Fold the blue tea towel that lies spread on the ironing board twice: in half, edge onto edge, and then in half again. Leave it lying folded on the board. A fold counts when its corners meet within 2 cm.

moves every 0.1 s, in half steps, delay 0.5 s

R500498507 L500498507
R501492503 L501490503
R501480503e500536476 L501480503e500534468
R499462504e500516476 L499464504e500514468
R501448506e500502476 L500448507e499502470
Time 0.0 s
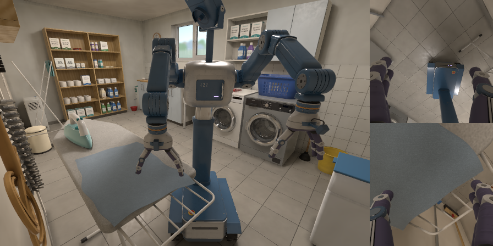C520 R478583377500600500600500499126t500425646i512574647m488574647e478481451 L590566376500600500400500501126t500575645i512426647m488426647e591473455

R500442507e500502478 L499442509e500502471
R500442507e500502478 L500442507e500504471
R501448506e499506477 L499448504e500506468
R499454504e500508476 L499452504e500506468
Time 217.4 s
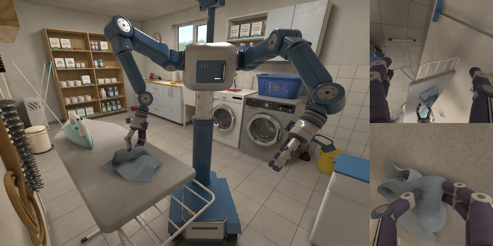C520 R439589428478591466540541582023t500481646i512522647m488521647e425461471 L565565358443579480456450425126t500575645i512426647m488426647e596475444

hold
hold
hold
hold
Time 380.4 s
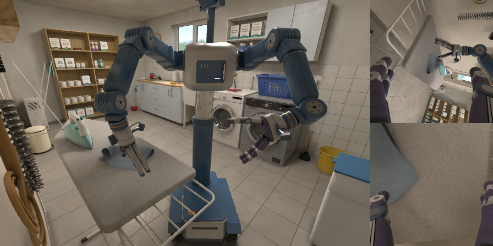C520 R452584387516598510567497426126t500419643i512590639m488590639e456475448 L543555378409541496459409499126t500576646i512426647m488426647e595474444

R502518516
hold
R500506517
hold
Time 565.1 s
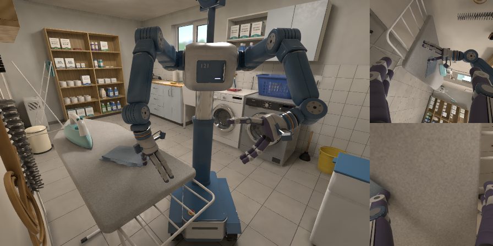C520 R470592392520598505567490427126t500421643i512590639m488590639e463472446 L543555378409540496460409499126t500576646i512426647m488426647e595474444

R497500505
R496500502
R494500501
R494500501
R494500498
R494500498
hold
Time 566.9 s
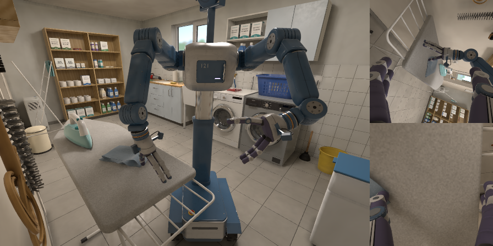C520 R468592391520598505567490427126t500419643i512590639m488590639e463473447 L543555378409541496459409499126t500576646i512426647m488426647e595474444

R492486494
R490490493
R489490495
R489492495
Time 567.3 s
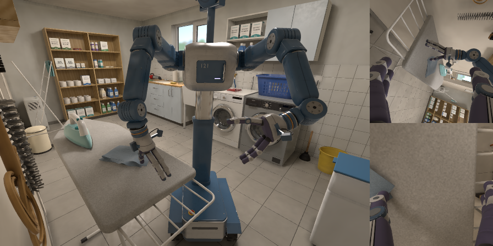C520 R468589389521598505567490427126t500419643i512590639m488590639e462471447 L543555378409541496459409499126t500576646i512426647m488426647e595474444

R488490492
R489490495
R489490495
R493494500
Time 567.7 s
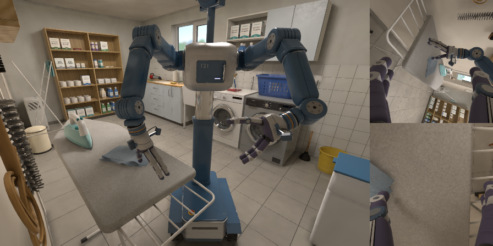C520 R466587387521598505567490427126t500419643i512590639m488590639e462471447 L543555378409541496459409499126t500576646i512426647m488426647e595474444

hold
hold
hold
hold
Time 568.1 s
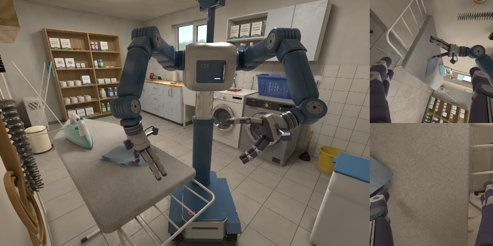C520 R464585385521598505567490427126t500419643i512590639m488590639e461473447 L543555378409541496459409499126t500576646i512426647m488426647e595474444

hold
R500498507
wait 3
R500504510
R503510514
R504514515
R504512512
R502512511
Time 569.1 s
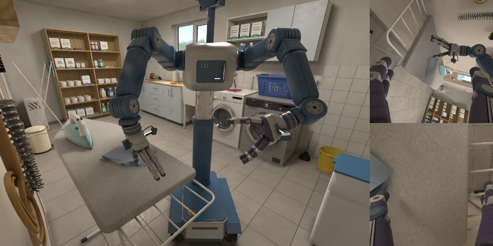C520 R464585384521598505567489427126t500419643i512590639m488590639e461473447 L543555378409541496459409499126t500576646i512426647m488426647e595474444

R501510513
R501508513
R499506512
R499506512
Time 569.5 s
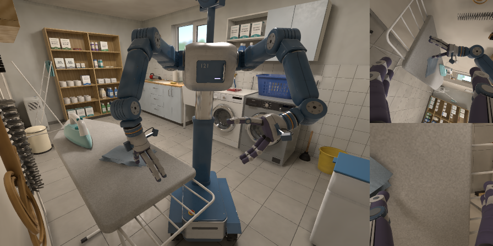C520 R465588386521598505567490427126t500419643i512590639m488590639e461474447 L543555378409541496459409499126t500576646i512426647m488426647e595474444

R500506510
R499506509
R499506509
R499506509
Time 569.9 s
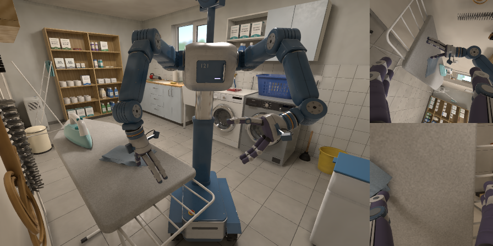C520 R465590387521598505567490427126t500419643i512590639m488590639e461475446 L543555378409541496459409499126t500576646i512426647m488426647e595474444

R500506507
hold
hold
hold
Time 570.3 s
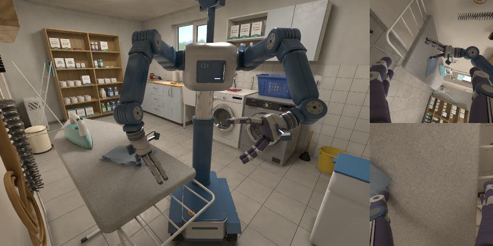C520 R465592388521598505567490427126t500419643i512590639m488590639e461475446 L543555378409541496459409499126t500576646i512426647m488426647e595474444

hold
hold
R502500508
R504500508
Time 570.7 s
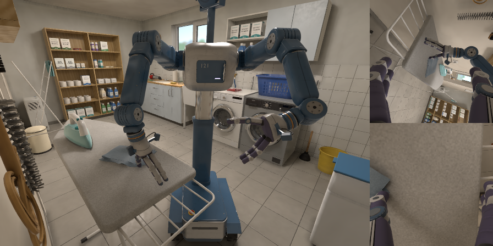C520 R465593388520598505568490427126t500419643i512590639m488590639e462476446 L543555378409541496459409499126t500576646i512426647m488426647e595474444

R507500507
R507500507
R509500508
R508500510
R508500510
R508500510
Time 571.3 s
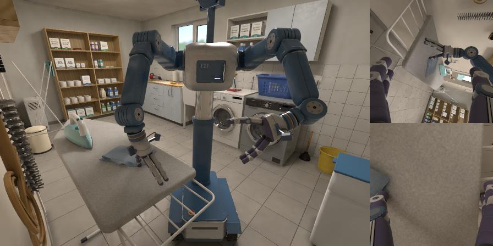C520 R466593388520598505568490427126t500418642i512590639m488590639e462476446 L543555378409541496459409499126t500576646i512426647m488426647e595474444

R508500510
R508500510
hold
hold
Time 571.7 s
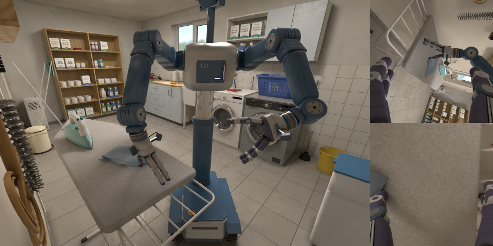C520 R467593389520598506568490427126t500418642i512590639m488590639e463475446 L543555378409541496459409499126t500576646i512426647m488426647e595474444

hold
R502500508
R500500510
R501500513
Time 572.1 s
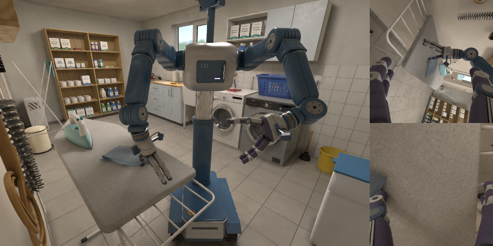C520 R469593389520598505568490427126t500418642i512590639m488590639e464474446 L543555378409541496459409499126t500576646i512426647m488426647e595474444

hold
hold
hold
hold
R498496506
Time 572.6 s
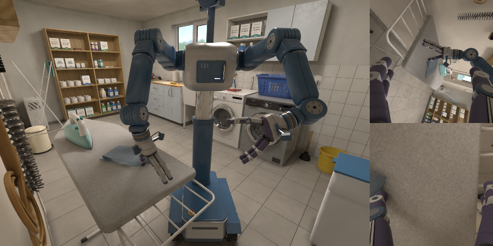C520 R469593390520598506568490427126t500418642i512590639m488590639e464474446 L543555378409541496459409499126t500576646i512426647m488426647e595474444

R499490504
R498488499
R497488493
R497488493
R497488493
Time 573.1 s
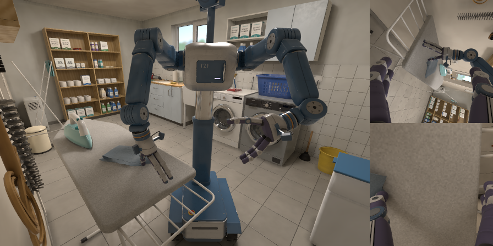C520 R469593390520598506568490427126t500418642i512590639m488590639e464474446 L543555378409541496459409499126t500576646i512426647m488426647e595474444

R497488493
R496488495
R498486496
R498486496
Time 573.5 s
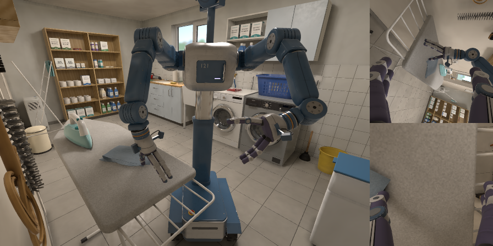C520 R469591389521598505567490427126t500419643i512590639m488590639e463473446 L543555378409541496459409499126t500576646i512426647m488426647e595474444

R499488494
R496488495
R496488495
R498488496
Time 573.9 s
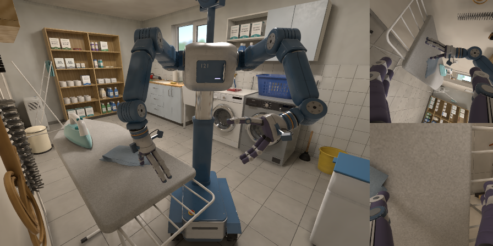C520 R469589387521598505567490427126t500419643i512590639m488590639e463473446 L543555378409541496459409499126t500576646i512426647m488426647e595474444

hold
hold
hold
Rt500503502i500489506m500489506
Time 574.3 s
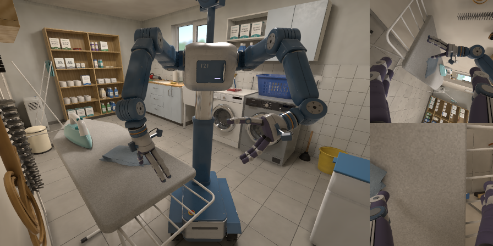C520 R468587384521598505567490427126t500419643i512590639m488590639e464473446 L543555378409541496459409499126t500576646i512426647m488426647e595474444

Rt500496497i500490505m500490505
Rt500505502m500486506
Rt500522509i500494502m500489504
Rt500522509i500494502m500490504
Rt500523508i500494502m500490503
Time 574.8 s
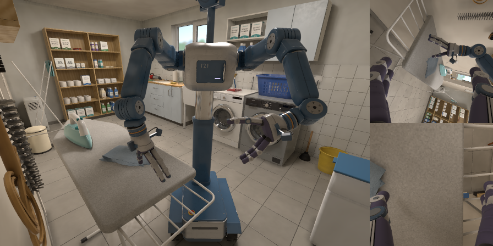C520 R468586383521598505567490427126t500420643i512588640m488588640e464473446 L543555378409541496459409499126t500576646i512426647m488426647e595474444

Rt500523506i500494502m500492502
Rt500524504i500494501m500494501
Rt500524502i500495501m500495500
Rt500521500m500495500
